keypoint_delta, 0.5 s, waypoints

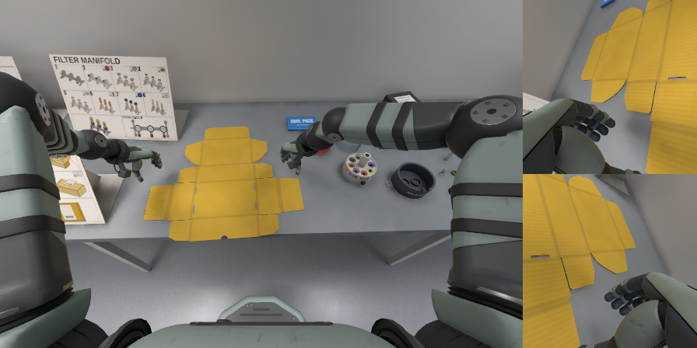R 96 571 432, 8 99 -12, -51 14 85, 57, tips 13 5 105, 18 74 106, 3 74 105, -10 75 102. L -353 572 407, -7 99 -12, -48 -14 -87, 57, tips 13 -5 105, 18 -74 106, 3 -74 105, -10 -75 102. Base. Head 0 55. Camera 1466, 0 82 57, 100 0 0

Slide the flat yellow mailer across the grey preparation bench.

R500568500503499496498501503t500500500i500500500m500500500r500500500 L500567496498499495503500503t500500500i500500500m500500500r500500500 B500500500 E500500
